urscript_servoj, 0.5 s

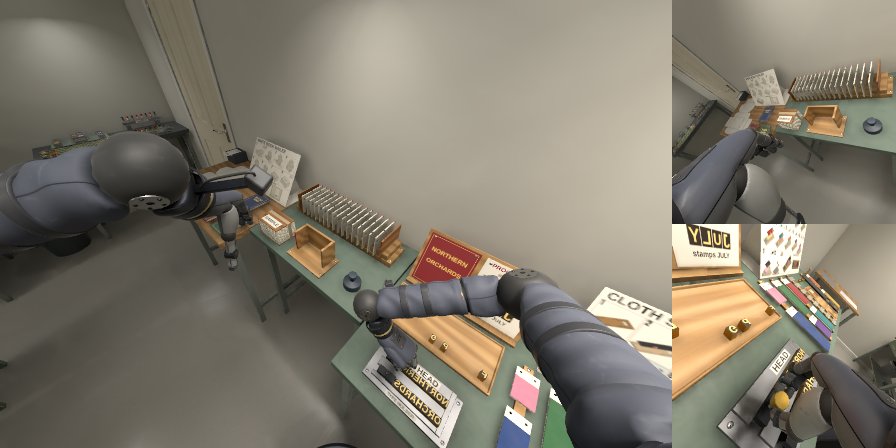R joints 62 31 -106 96 75 -99 -159, 361 -205 921, 0 0 -100, -62 -79 0, 18, tips 15 32 124, 23 65 125, 6 64 125, -10 43 56, -22 42 51. L joints 98 48 -74 129 72 -97 77, 458 144 1320, 0 0 -100, -100 0 0, 96, tips 15 12 123, 21 -106 124, 4 -106 125, -13 -107 122, -28 -104 102. Torso joints 896. Base. Camera 135 -8 1617, 76 -7 -65, -10 -100 0
servoj([1.0878, 0.5355, -1.8415, 1.6754, 1.3052, -1.7363, -2.7687]) # right
rq_move(208) # right
set_thumb([0.015, 0.032, 0.124]) # right
set_index([0.023, 0.065, 0.125]) # right
set_middle([0.006, 0.064, 0.125]) # right
set_ring([-0.010, 0.043, 0.056]) # right
set_little([-0.022, 0.042, 0.051]) # right
servoj([1.7184, 0.8295, -1.2933, 2.2451, 1.2497, -1.6959, 1.3489]) # left
rq_move(0) # left
set_thumb([0.015, 0.012, 0.123]) # left
set_index([0.021, -0.106, 0.124]) # left
set_middle([0.004, -0.106, 0.125]) # left
set_ring([-0.013, -0.107, 0.122]) # left
set_little([-0.028, -0.104, 0.102]) # left
set_torso([0.896])
set_base([0.000, 0.000, 0.0000])

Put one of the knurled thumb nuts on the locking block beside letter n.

servoj([1.0800, 0.5256, -1.8422, 1.6527, 1.3003, -1.7284, -2.7766]) # right
rq_move(247) # right
set_thumb([0.016, 0.043, 0.120]) # right
set_index([0.022, 0.059, 0.124]) # right
set_middle([0.006, 0.058, 0.123]) # right
set_little([-0.021, 0.041, 0.051]) # right
servoj([1.7184, 0.8298, -1.2932, 2.2459, 1.2499, -1.6960, 1.3493]) # left
set_base([0.000, 0.000, 0.0001])
